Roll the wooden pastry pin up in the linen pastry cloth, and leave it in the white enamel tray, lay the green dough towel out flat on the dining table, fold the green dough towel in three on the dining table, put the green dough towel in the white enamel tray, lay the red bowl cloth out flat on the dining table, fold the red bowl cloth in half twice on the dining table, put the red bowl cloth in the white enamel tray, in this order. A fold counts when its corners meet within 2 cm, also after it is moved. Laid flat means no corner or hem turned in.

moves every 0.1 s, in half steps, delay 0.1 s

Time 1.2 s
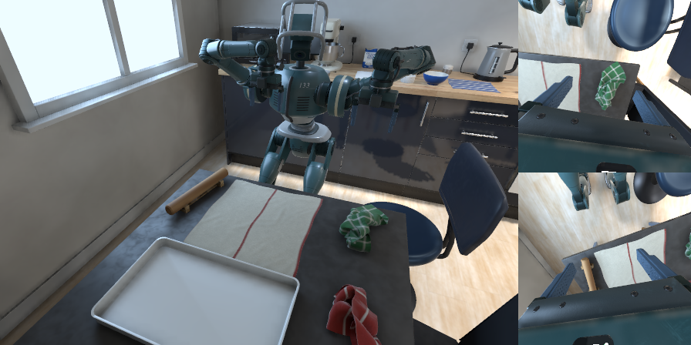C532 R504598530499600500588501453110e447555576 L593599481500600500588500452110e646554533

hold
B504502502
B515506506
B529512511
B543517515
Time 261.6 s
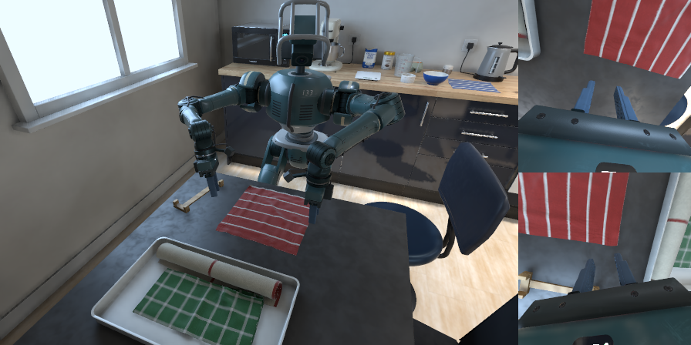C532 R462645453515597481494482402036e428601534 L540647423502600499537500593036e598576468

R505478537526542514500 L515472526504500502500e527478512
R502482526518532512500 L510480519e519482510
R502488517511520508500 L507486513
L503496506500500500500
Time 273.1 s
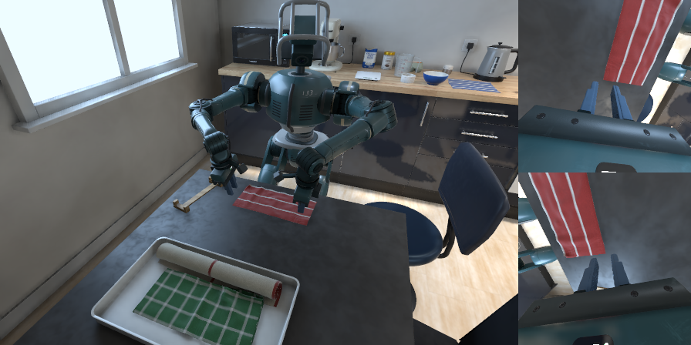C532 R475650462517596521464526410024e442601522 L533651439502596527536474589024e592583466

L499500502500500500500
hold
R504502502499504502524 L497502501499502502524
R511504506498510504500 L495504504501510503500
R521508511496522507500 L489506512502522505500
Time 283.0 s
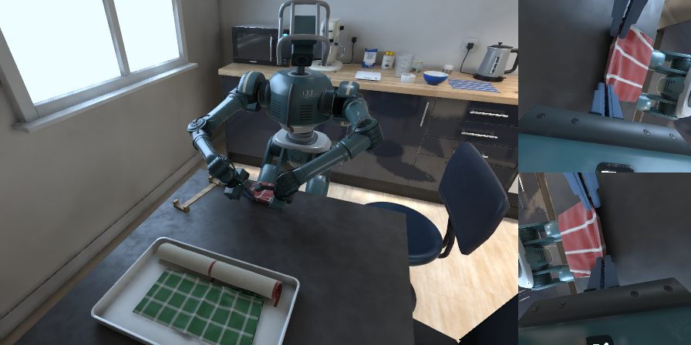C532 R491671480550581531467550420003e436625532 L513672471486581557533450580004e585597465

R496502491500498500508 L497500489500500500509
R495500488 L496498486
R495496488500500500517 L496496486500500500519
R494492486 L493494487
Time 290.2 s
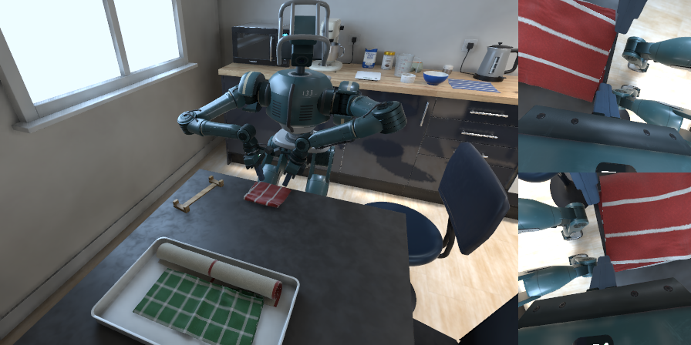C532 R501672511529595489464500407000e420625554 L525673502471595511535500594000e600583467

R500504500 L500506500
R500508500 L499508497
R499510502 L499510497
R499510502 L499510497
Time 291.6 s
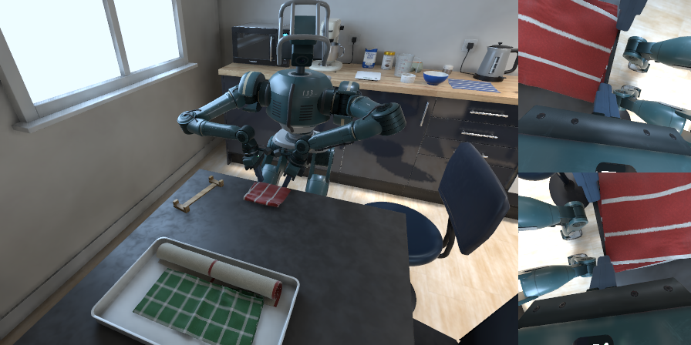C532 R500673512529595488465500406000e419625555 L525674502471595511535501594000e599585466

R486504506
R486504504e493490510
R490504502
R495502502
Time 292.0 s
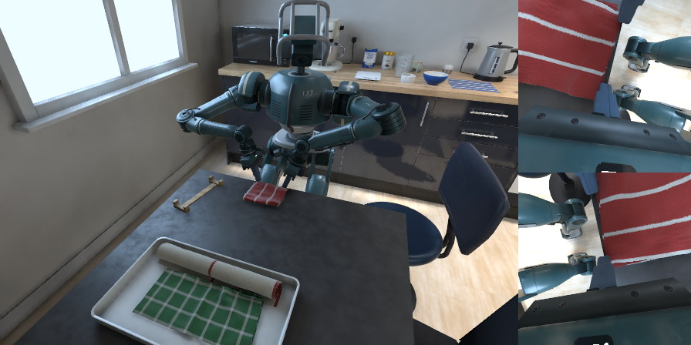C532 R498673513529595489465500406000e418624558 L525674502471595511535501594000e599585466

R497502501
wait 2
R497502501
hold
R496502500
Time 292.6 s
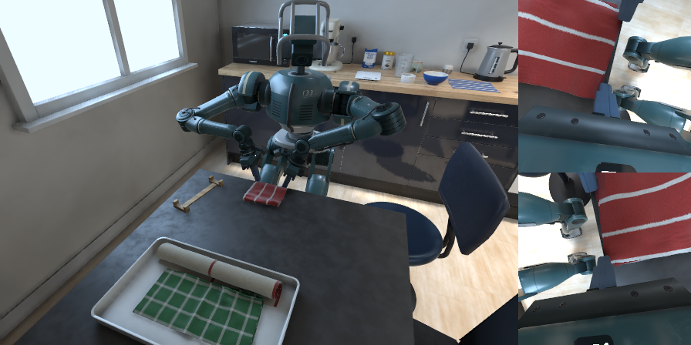C532 R497673513529595489465500407000e418624559 L525674502471595511535500594000e599585466

R493504501
hold
R495504502 L501504498
L502502501
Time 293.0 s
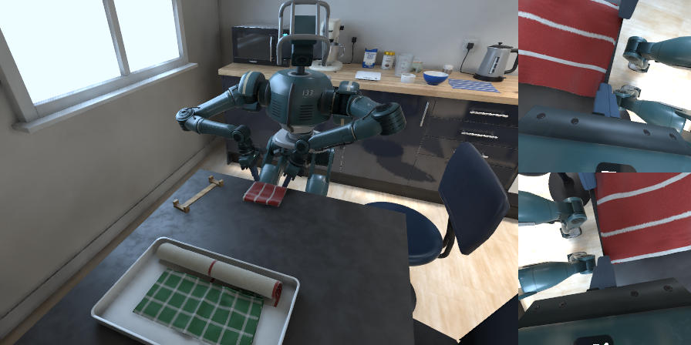C532 R496673513529595489465500406000e417623560 L525674502471595511535501594000e599585466

L504498505
R500502500 L508490506
L510480507
R499496502 L506472501
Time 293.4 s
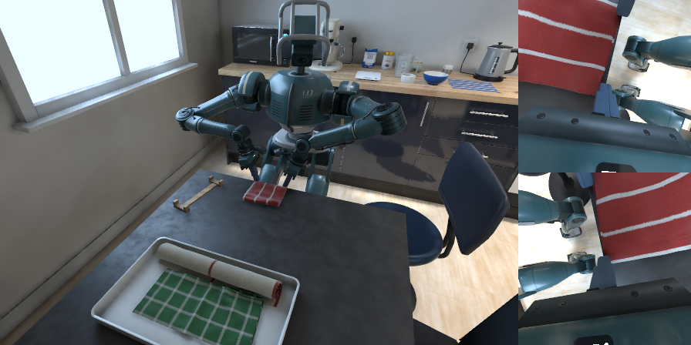C532 R496673513529595489465500406000e417623560 L526674503471595511535500594000e600584466

R499492502 L505466491
R498484499 L501466476
R496478491 L497466467
R490472476 L489474456e514482508
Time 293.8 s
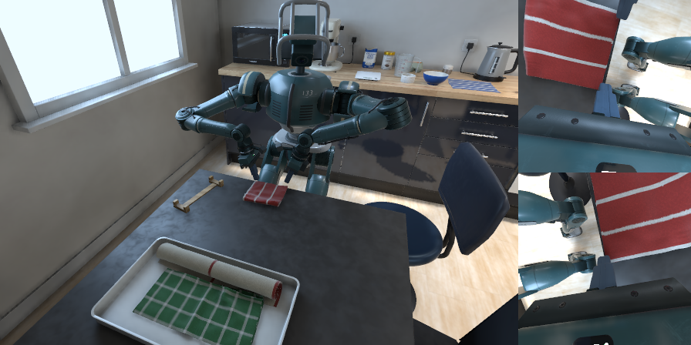C532 R496672513529595489465500406000e417622560 L527667501471595511535500594000e604580468

R484470462 L484482453e507490504
R481466451 L482492452
R479468450 L482496457
R485476460 L487498466
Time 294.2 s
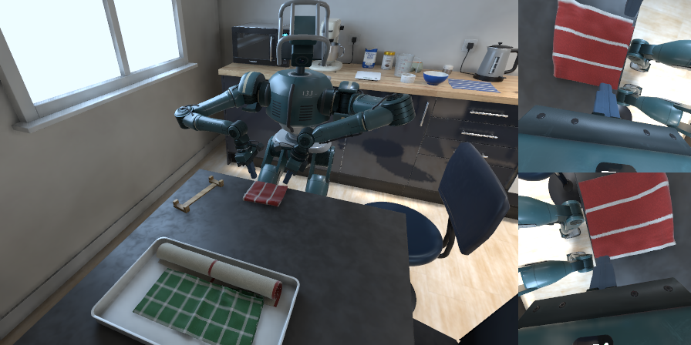C532 R493665507529595489465500406000e417619557 L524663491471595511535500594000e606578469

R491484475 L491500479
R495492488 L496500491
hold
hold
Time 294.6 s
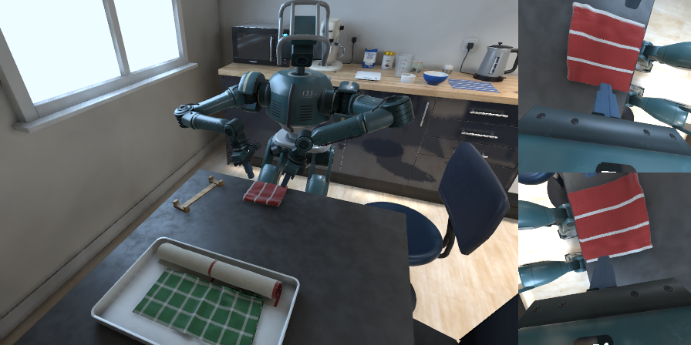C532 R490661501529595489465500406000e417617554 L522663486471595511535500594000e605580468

hold
R504506500 L498506504
R510514498 L496514507
R517526498 L494526515
R522534498 L493534521e476506494
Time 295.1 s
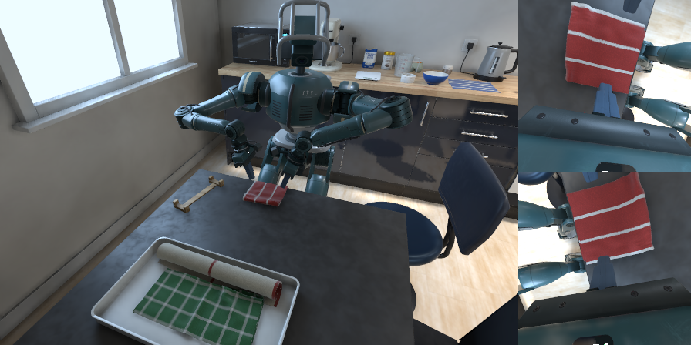C532 R492663500529595489465500406000e418618554 L521665487471595511535500594000e604580468

R522538498 L493538521
R517536498 L494534515
R510532498 L496530507
R504524500 L499524502
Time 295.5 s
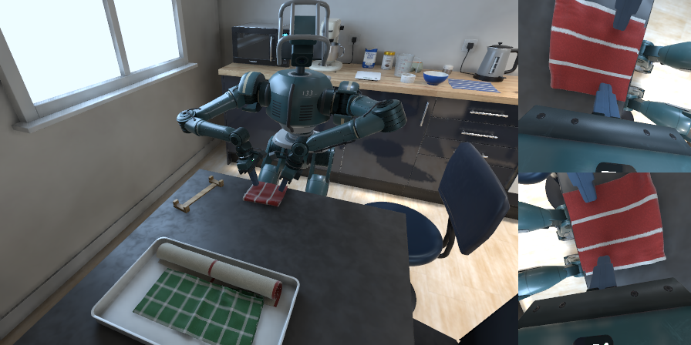C532 R495671500529595489465500406000e420622551 L520672491471595511535500594000e599582467

R500516500 L500518500
R499510502 L500510500
L500508500
hold
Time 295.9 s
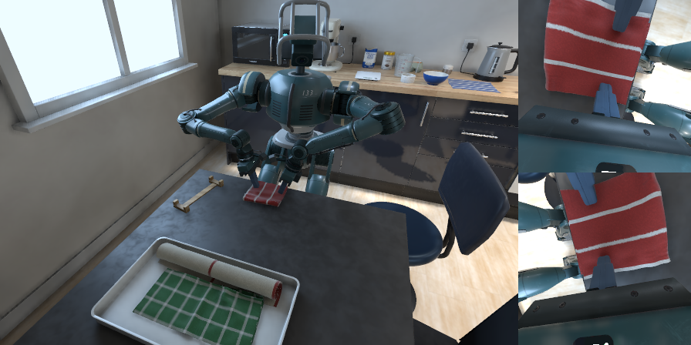C532 R496673500529595489465500406000e421624552 L520674491471595510535501594000e598584466

hold
R502510505 L501508503
R502510510 L502508510
R505510521 L503508520
R505510530 L507508529
R506510535 L508508532
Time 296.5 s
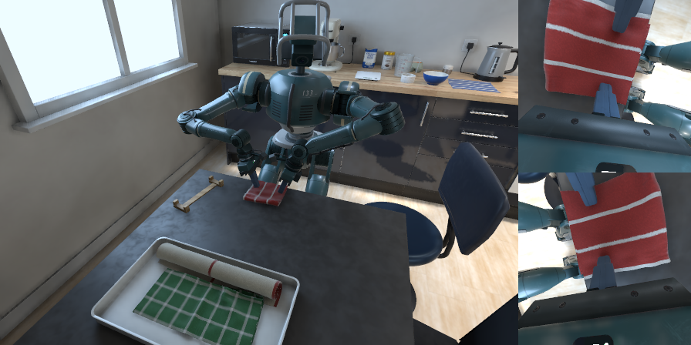C532 R496673501529595488464499407000e420624552 L520674493471595510535501594000e598584466

R505508534 L508508532
R506508528 L507508526
R503508520 L506506519e491498500
R502504510 L503502511
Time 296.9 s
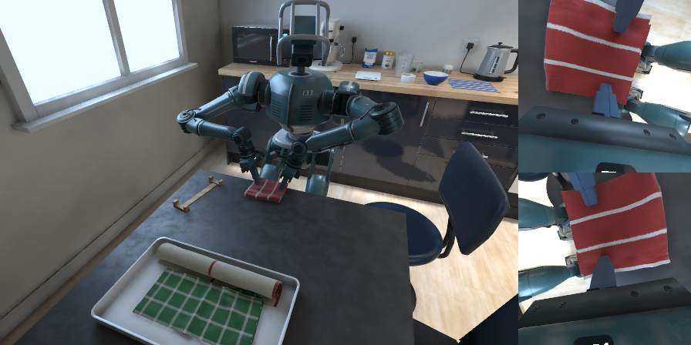C532 R497673507529595488464499407000e419624555 L521674498470595510535501594000e597585466

R499496506 L502496505
R500482504 L501482503
R499470502 L500468500
R500462500 L500460500
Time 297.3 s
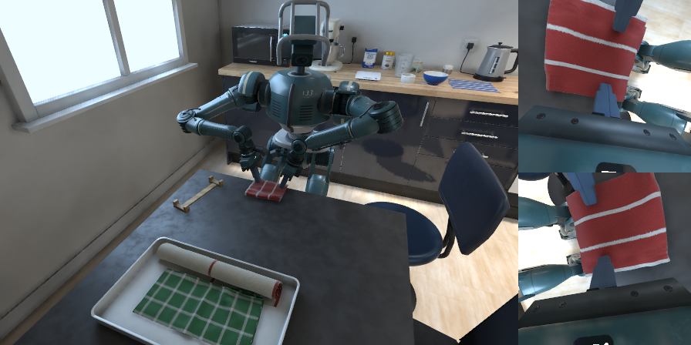C532 R497671508529595489465500407000e419623555 L522673500471595511535500594000e597583466

R501462498 L500462500
R501472498e498480492 L500472500
R500484500 L500482500
R498492499
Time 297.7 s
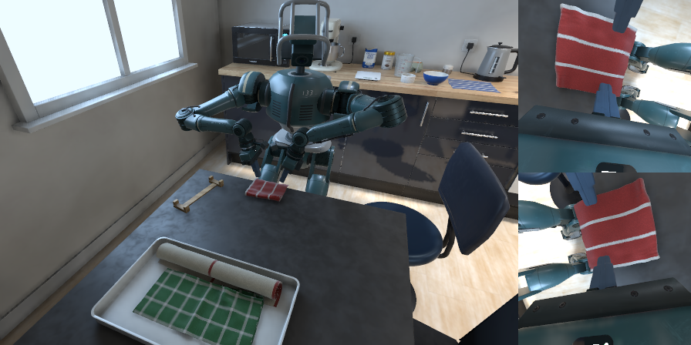C532 R498664508529595489465500406000e418620554 L522665499471595511535500594000e599579468

L500498500
R500500500
hold
hold
B491499500
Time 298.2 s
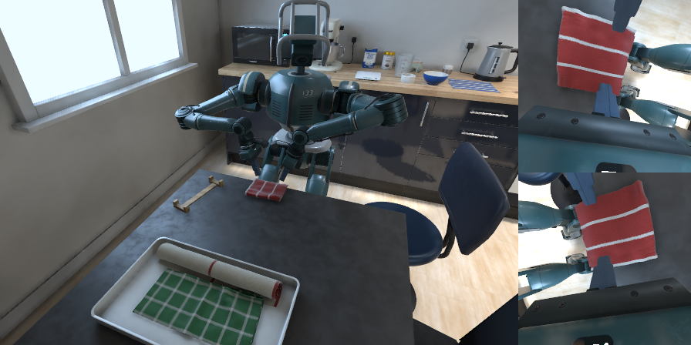C532 R497663508529595489465500406000e418619553 L522664499471595511535500594000e600578468

B476496500
L501498503500500500500 B460493500
B450492500
B448492500
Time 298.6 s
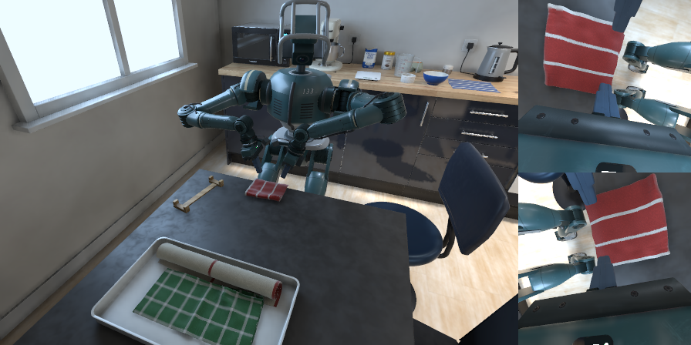C532 R499663516529595489465500406000e420619562 L524664508471595511535500594000e602578476

B454493501
B467495501
B485497500
hold
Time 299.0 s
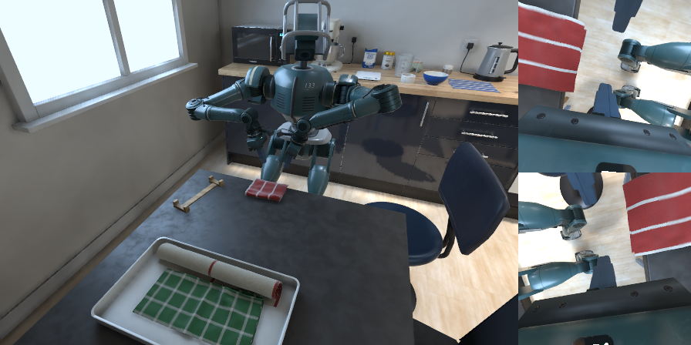C532 R504663536529595489465500406000e425619580 L528664527471595510535500594000e606578495

hold
hold
hold
hold
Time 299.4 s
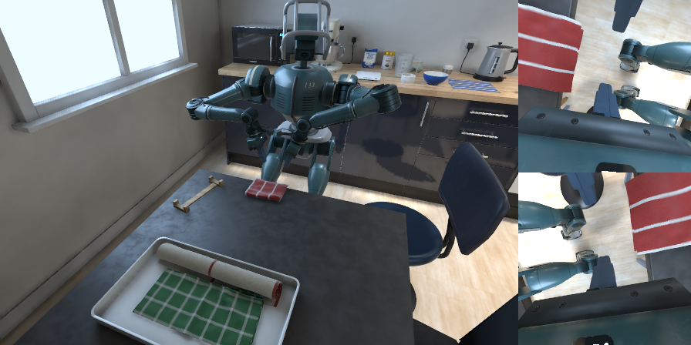C532 R504663536529595489465500406000e425619581 L528664527471595511535500594000e606578496

R501504494494500503540 L501504494494500503540
R500510487486500506540 L504510484486500506540
R501520476472500510540 L507520470472500510540
R501530464460500515540 L506528458458500514540
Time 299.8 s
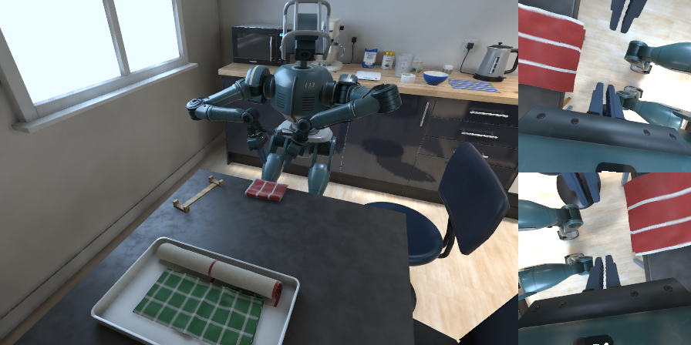C532 R504664534527595485465495407011e425619581 L528665526469595506535505593012e607578496

R499534454449500518540 L503534452450502517540
R496536448446500521533 L496536448448502520532e508574486
R490534447448500520500 L490534447448500520500e509594487
R485530447455500517500 L484530449454500519500e502586492
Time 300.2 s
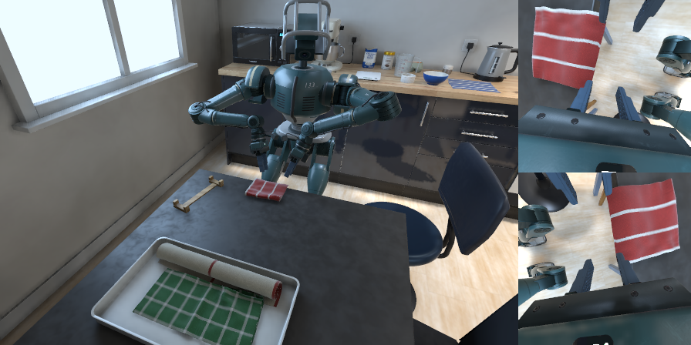C532 R503671525515587454467461414047e427625581 L529672516458588477534539586048e607587494

R482522449467500512500e504520509 L481520451466500513500e504566497
R482512452480500508500e504508502 L481510454480500508500e511544501
R482504457491500504500 L484504458491500504500e512520502
R485502465 L485500465
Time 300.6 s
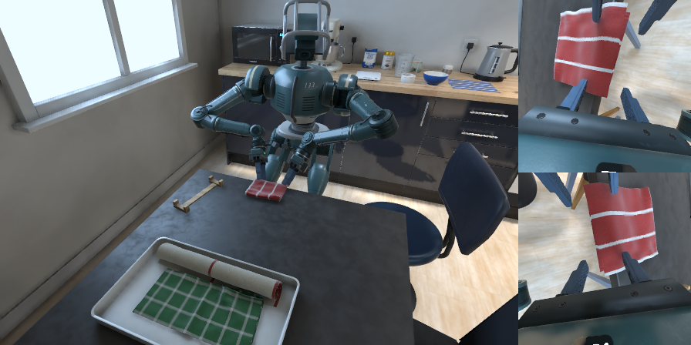C532 R500675515508575434471438427062e428630583 L525677506450575456528561574062e609601493

R489500474 L489500474
R493498483 L493498483
hold
hold
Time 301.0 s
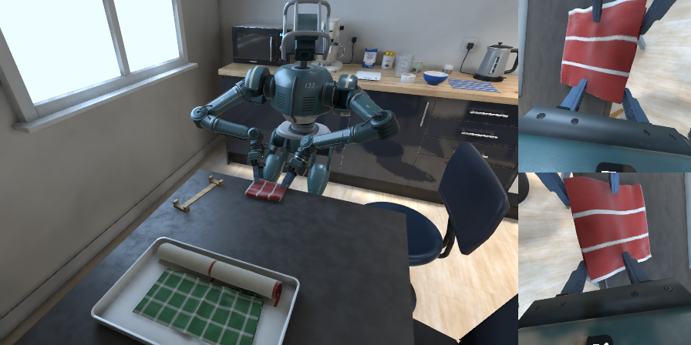C532 R498675509508574433472437427062e428629582 L523677500450574456528563573062e610601493

R500500500
hold
R498500499500500500497 L500500500500500500497
R497494496 L497496496500500500497
R497490494500500500493 L497490494500500500492
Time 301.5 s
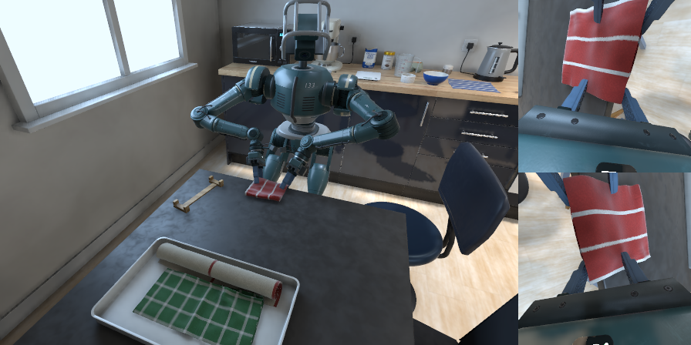C532 R498675509508574433472437427059e428629581 L523677500450574456528563573059e610601493

R499486497 L499486497
R502486505500500500487 L502484505498500499488
R503488511 L503486511
R503490511499500502481 L503490511500500500482
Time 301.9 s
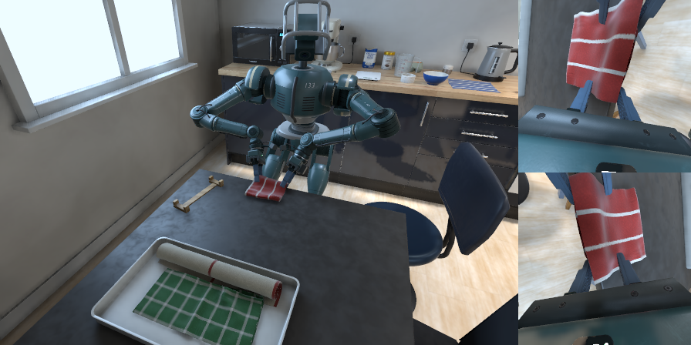C532 R498673509508574433472438427040e428628581 L523674500450574455528563572040e610599493

R505496512500500500500 L505498512
R506500510500500500479 L505502512500500500490
R504504509 L503506511500500500490
R504508509 L504508509500500500490
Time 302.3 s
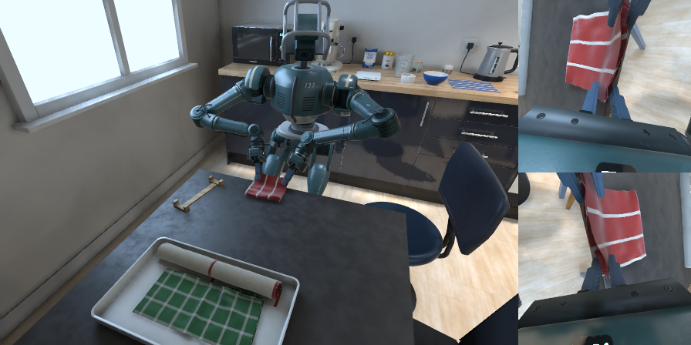C532 R499672511507574433472437427012e428628582 L524673503450574455528563572017e610599493

R502508508 L503506506
L501502503500500500497
hold
R500500500500500500495 L500500500500500500494
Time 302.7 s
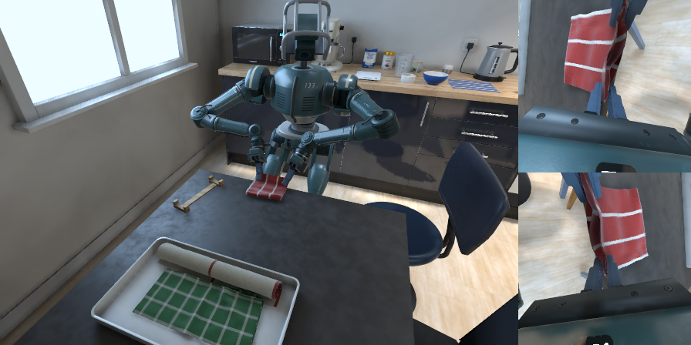C532 R499673512507574433472437427009e428629582 L524674504450574455528563573012e610601493

R500502500500500500495 L500500500500500500494
R500502500500500500495 L500502500500500500495
L500502500500500500495
hold
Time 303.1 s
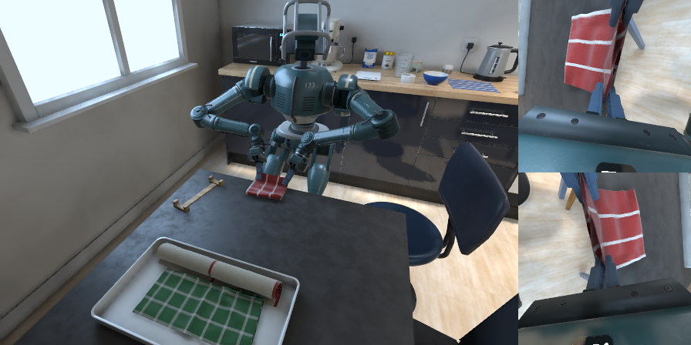C532 R499672512507573432472436428005e428629582 L524674504450574455528563573009e610601493

R500506504 L500498500
R499504502 L500496500
R499504502
R499504502503500499490
hold
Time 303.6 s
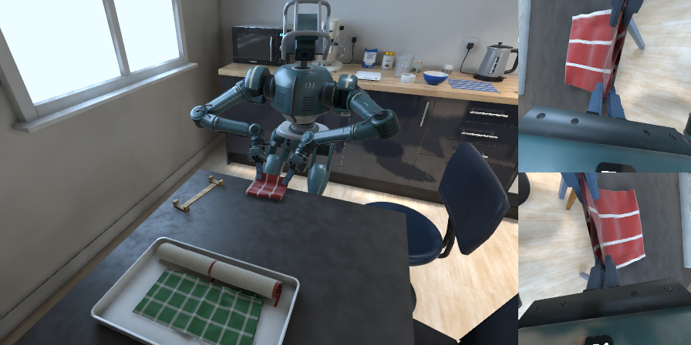C532 R499672512507573432472436428005e428629582 L524674504450574455528563573009e610601493

hold
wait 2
R499502502 L500498500
R500500500 L500494500
R500492500 L499486497
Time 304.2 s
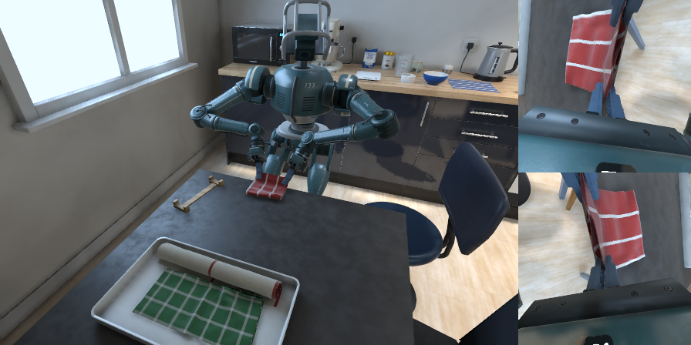C532 R499671512508573433472437428004e428629582 L524674504450574455528563573009e610600493

R499484497 L499480497
R499478497 L498478499e500478500
R499478497 L498480499e500480500
R499484497 L499484497e502486501
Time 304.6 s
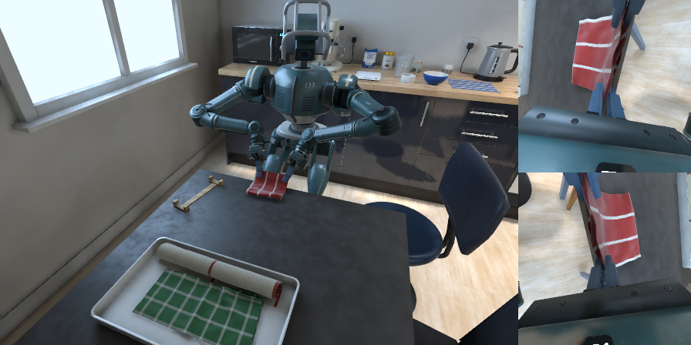C532 R499669512508574433472437427004e427627581 L524670503450574455528563573009e611598493

R499490497 L501492498e502492501
hold
L500498500
hold
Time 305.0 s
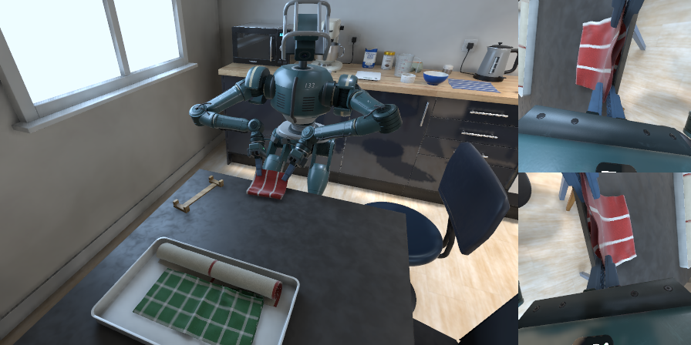C532 R499666512508574433472437427004e427626581 L524668503450574455528563572009e611595493

L500500500
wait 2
R498494499503500499500 L498494499503500499500
R497484496505500498500 L497484496505500498500
R495468488511502497500 L497468489511500497500
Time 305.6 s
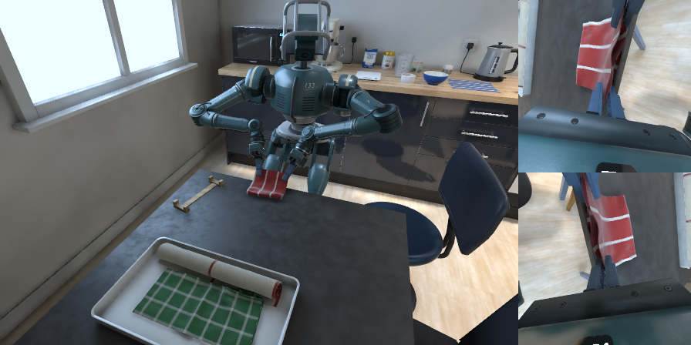C532 R499666512508574434472438427004e427626581 L524667503450574456528562573009e611595494

R493452483514502494500e495454479 L495452484517500493500
R489434474521500491500e497444476 L491436475521500491500
R485422465524500490500e502442471 L487422466523500492500
R481416454524500490500 L481416454523500492500
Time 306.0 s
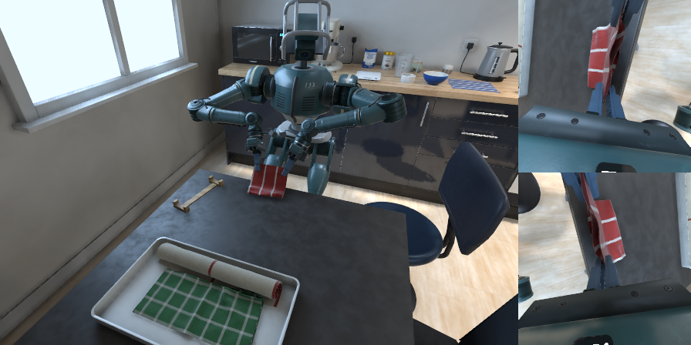C532 R497657508510580441469447421004e426618577 L523658500453581464531553579009e613584495

R479418446520500492500 L478418448522500493500
R475422437514500494500 L474422439516500495500
R473428431509500496500 L472428433511500497500
R470436425 L470434428
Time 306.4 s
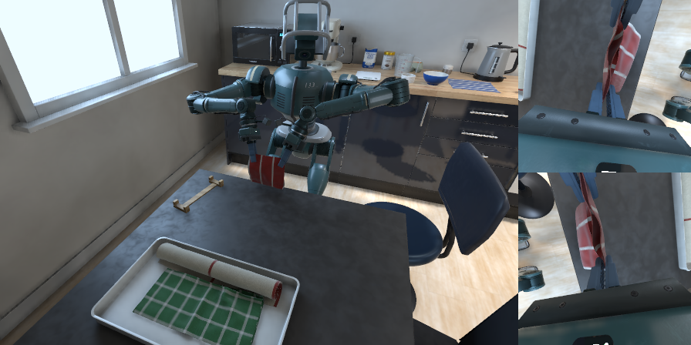C532 R493640497515587454467460414004e428607570 L518641488458587476533540586009e614573499

R470440425 L471440426
R472450433 L474452434
R478460448 L480462448
R483474464 L485472465e479492500
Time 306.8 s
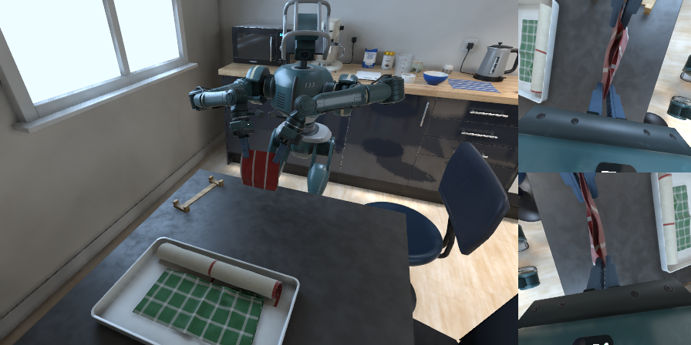C532 R487627482517588456467463413004e433601563 L512629474458588478533537587009e609572498

R491484479 L492484477
R496492491 L497492489
hold
hold
